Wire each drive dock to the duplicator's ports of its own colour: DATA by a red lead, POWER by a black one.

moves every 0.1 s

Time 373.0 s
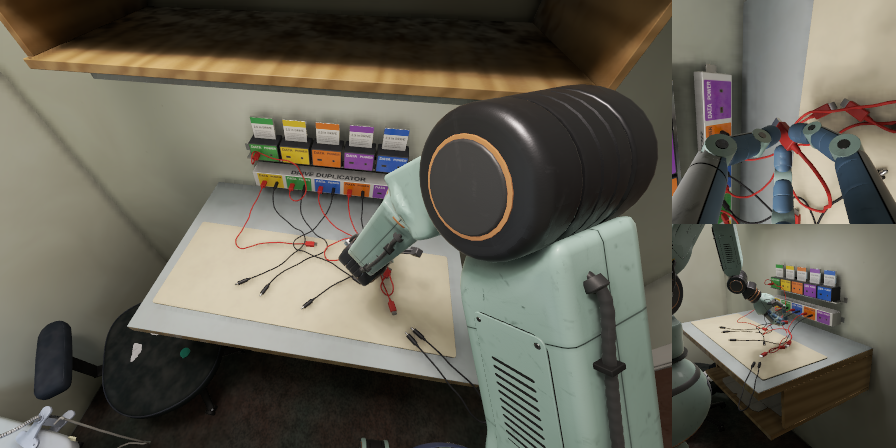C550 R529654362530569566452570448012t500487646i513506647m487506647e528531288 E508550

R501501511499482492500i476497487
R501501511499483492500i475497487m525497487
R501502511500483492500
R500502513500483492500
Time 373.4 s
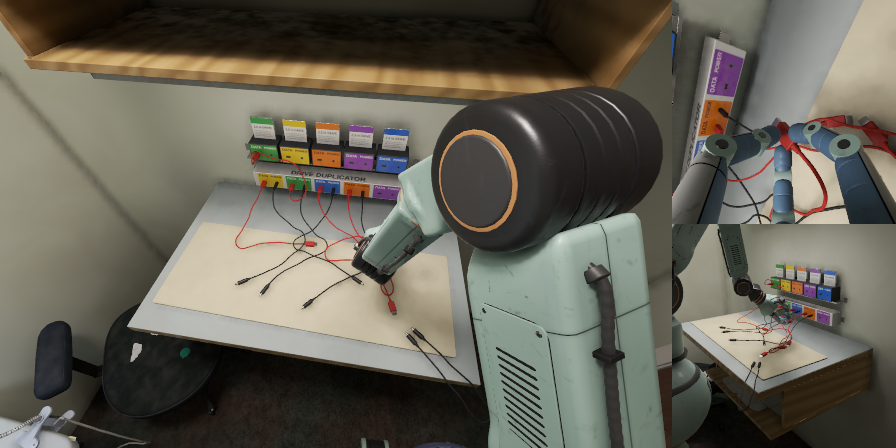C550 R529654367520567571476574437012t500487646i513506647m487506647e531533290 E508550

R501502516500485493500i474497486m526497486
R501503524500489495500
R500505538500494497500
R500507547m527497486
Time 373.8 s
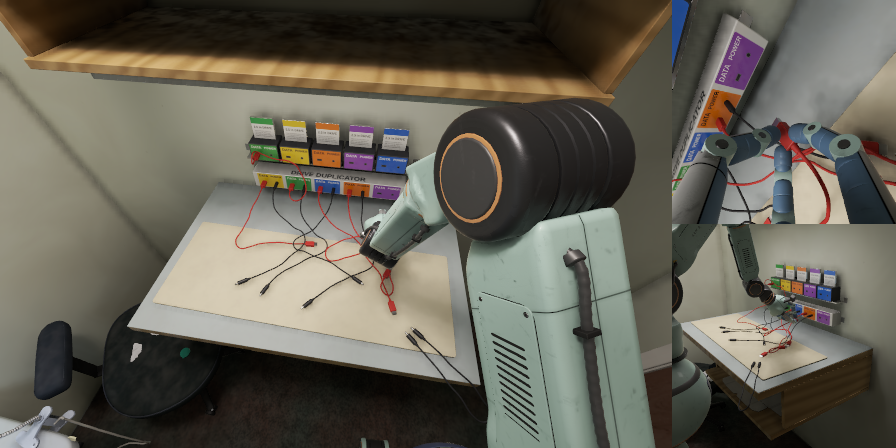C550 R529656380515566573490575434012t500487646i513506647m487506647e534537295 E508550

R501508549i473497485m527497485
R502506540
R501502520m528497485
hold
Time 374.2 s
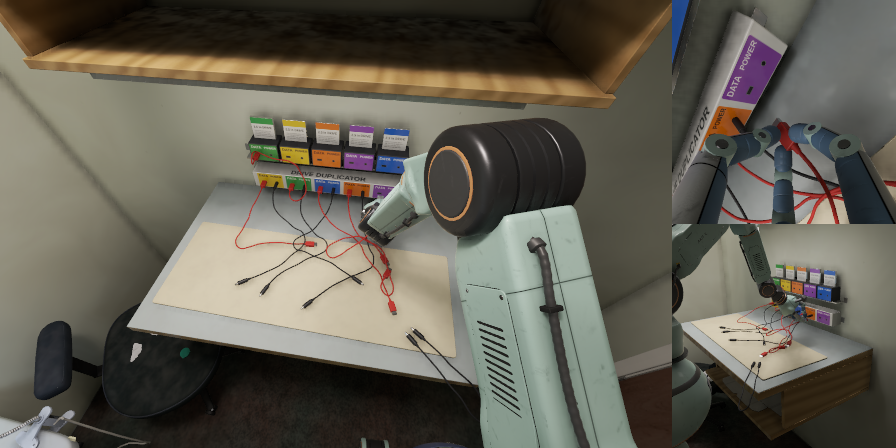C550 R530658394514566573490575434012t500487646i513507647m487507647e535544301 E508550

Ri472497484m528497484
hold
Ri471496484m529496484
R502502511
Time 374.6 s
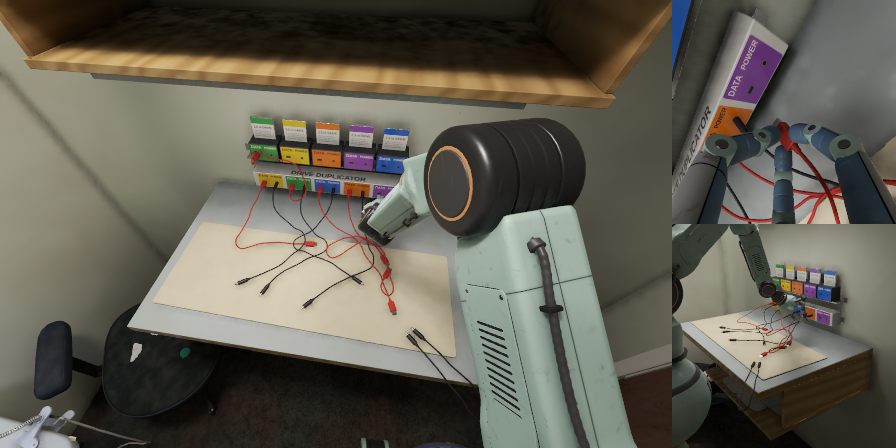C550 R530658394514566574490575435012t500487646i513507647m487507647e534544301 E508550

R503505527i471496483m529496483
R504507535
R505506532i470496483m530496483
R504504521501500500500
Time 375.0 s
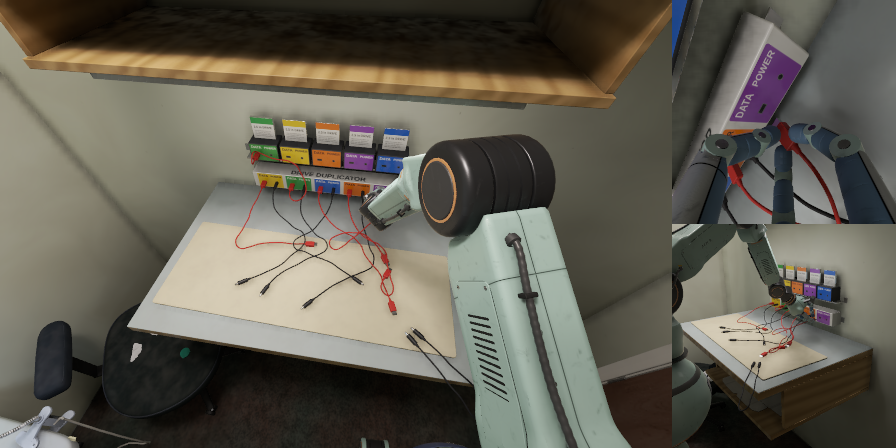C550 R532661407515566573489575435012t500487646i513507647m487507647e536552306 E508550

R501501508m530496482
Ri470496482
Ri469496482m531496482
hold
R500500501m531496481
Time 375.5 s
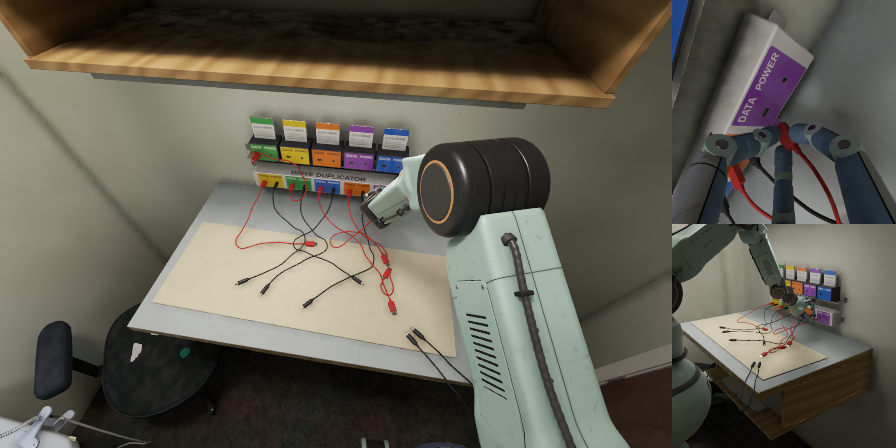C550 R532661408514566574490575435012t500487646i513507647m487507647e536553308 E508550

R501498504499498500500i469495481
R503497507498496500500i468495481m532496481
R503497508498497500500
R502499507i468495480
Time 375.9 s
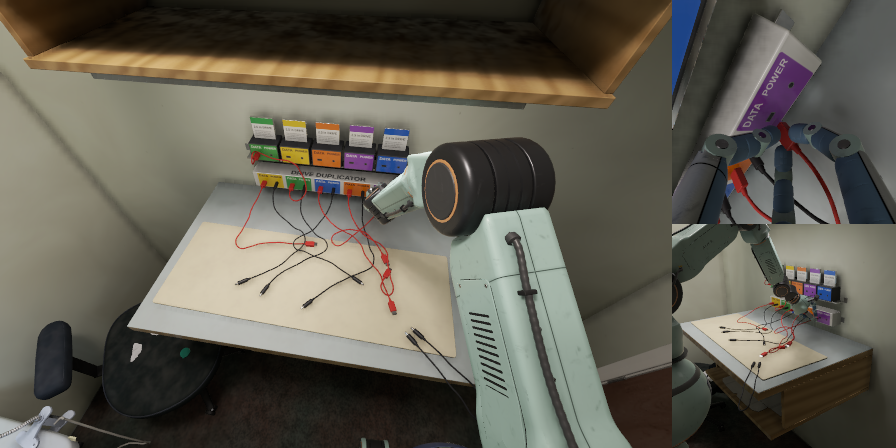C550 R533660411512567573492574433012t500487646i513507647m487507647e537553308 E508550

R500500505m532495480
R500500503i467495480m533495480
R501500503
R501500503
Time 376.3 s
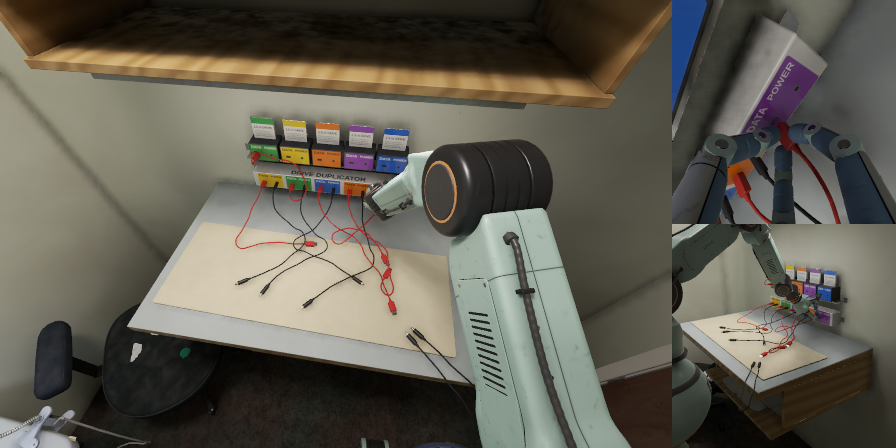C550 R533660413512567573492574433011t500487646i513507647m487507647e538554309 E508550

R501500503i467495479m533495479
R500500503i466495479
R501501504m534495479
R501501506
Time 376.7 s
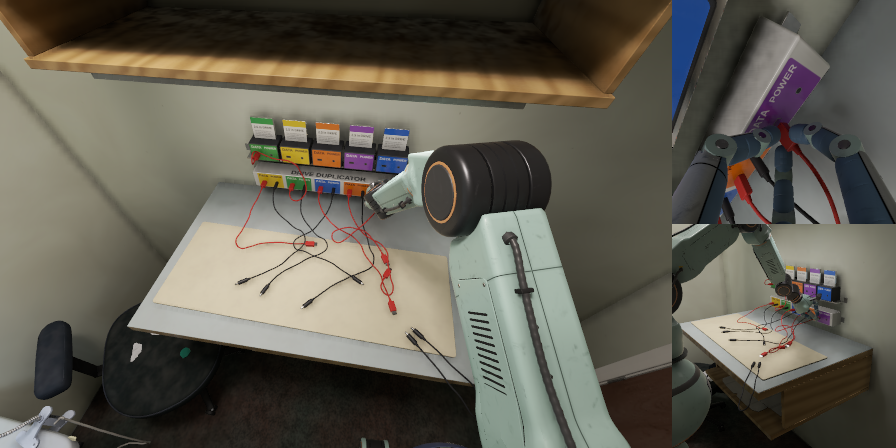C550 R533660413512568573492574433012t500487646i513507647m487507647e538555309 E508550

R501501507i466494478
R501500507m534494478
Rm535494478
R502501506i465492477
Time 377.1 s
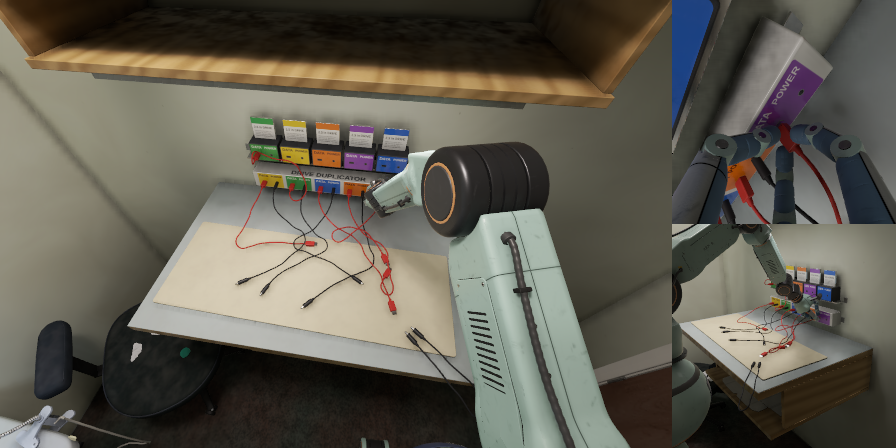C550 R533660415511568573492573433012t500487646i513508647m488508647e538555310 E508550

Rm535493477
Rm535492477
hold
R501501505501500500500i464491476
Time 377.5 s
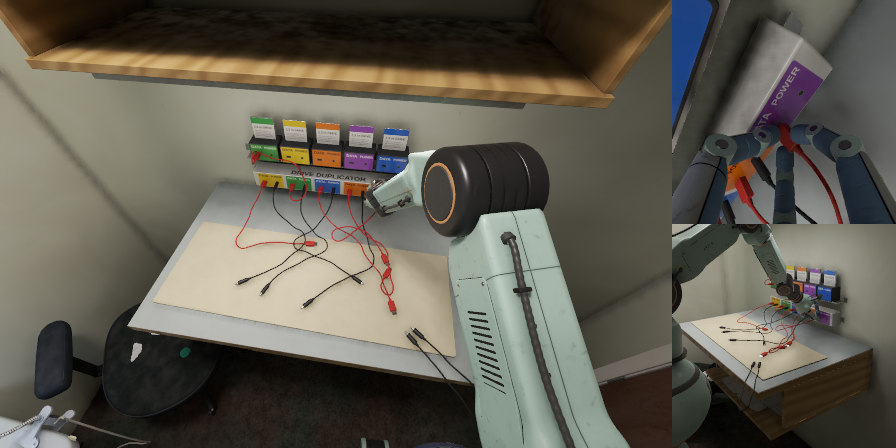C550 R533660415511568573492573433012t500487646i513508647m488508647e538555310 E508550

R501501505503500503500m535491476
R502502506505500506500m536491476
R502502506505500505500i464490475
R501502506504500501500m536490475
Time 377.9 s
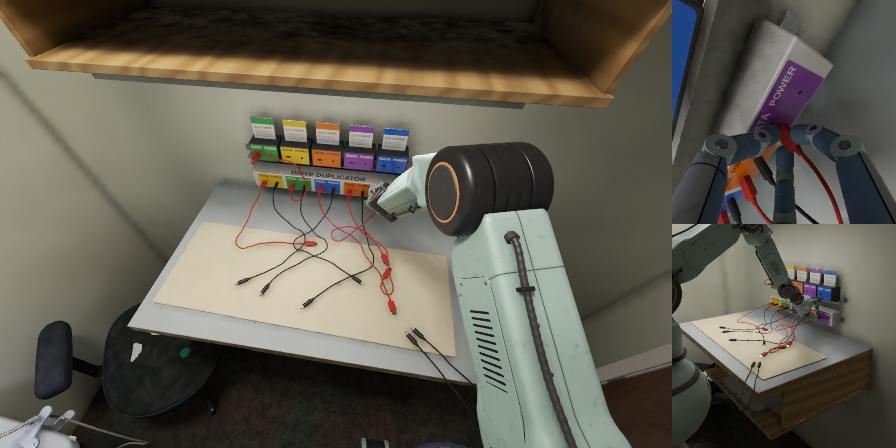C550 R533660415508565576488576436012t500487646i513508647m488508647e539555310 E508550

R500500507500500494500
R499499508495501488500
R499500508493501490500
R499500506495500496500
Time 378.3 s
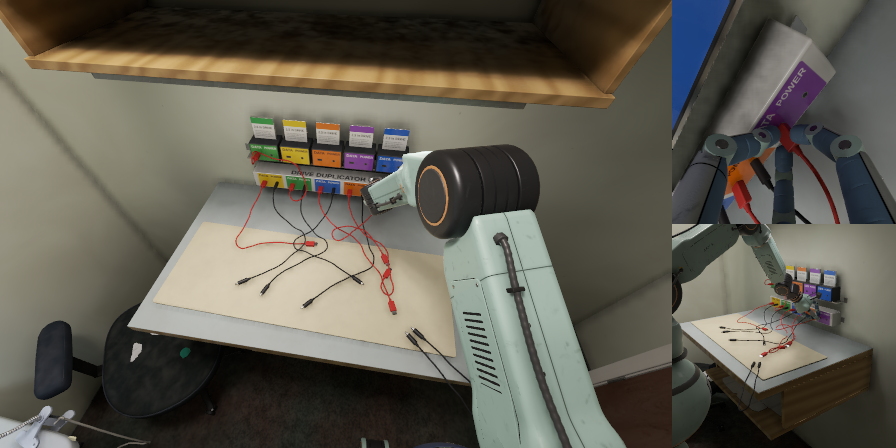C550 R533660415516568572496573432012t500487646i513508647m488507647e536557310 E508550

R502500505501500503500
R504501504507500508500
R503502504507500508500i464489475m536491476
R501501506502500503500
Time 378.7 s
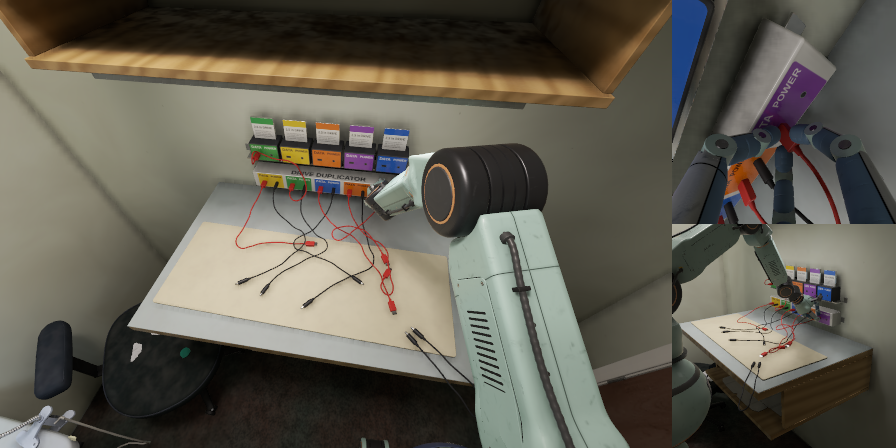C550 R534660415510565575491576435012t500487646i513508647m488507647e538556310 E508550

R500500506499500498500
R500500506499500498500
R501500506499500499500
R501500506
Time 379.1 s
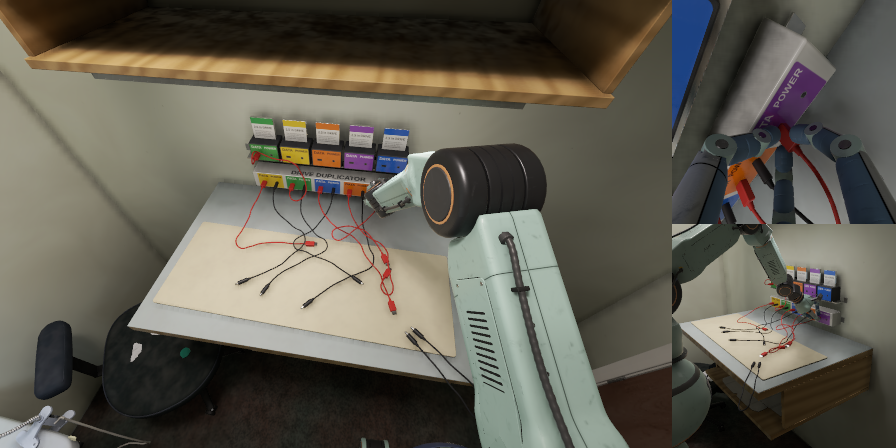C550 R533660416511567573492574433012t500487646i513508647m488507647e538556310 E508550

hold
hold
R500500504
R500500501
R499500499
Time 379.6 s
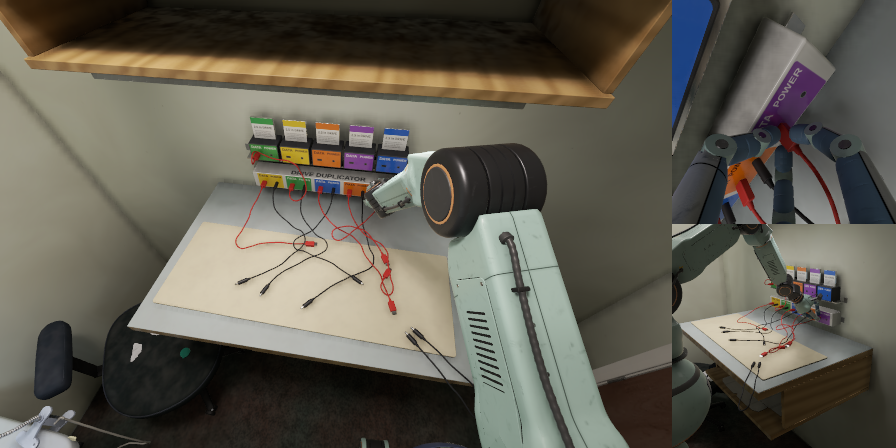C550 R533660415512567573492574433012t500487646i513507647m488507647e538556310 E508550

R499500498
hold
Rm536493476
R500499502
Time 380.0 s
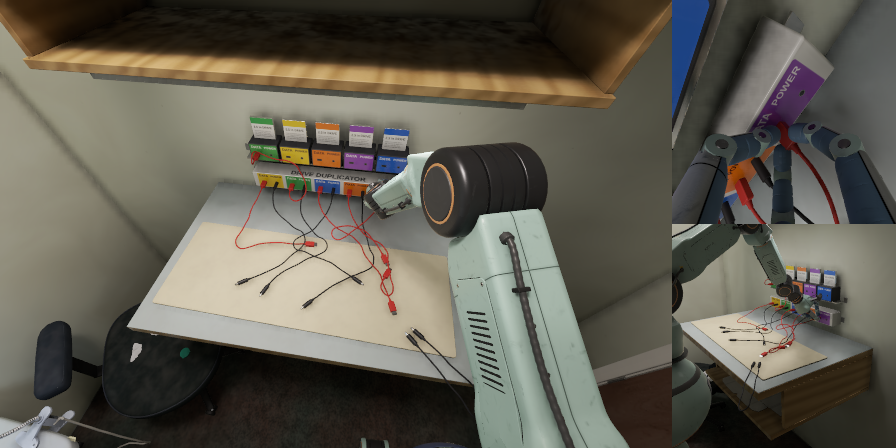C550 R533660414512567573492574434011t500487646i513506647m488505646e538556309 E508550

R501499504
Ri463492475m536494476
hold
hold
Ri501503498m498504498
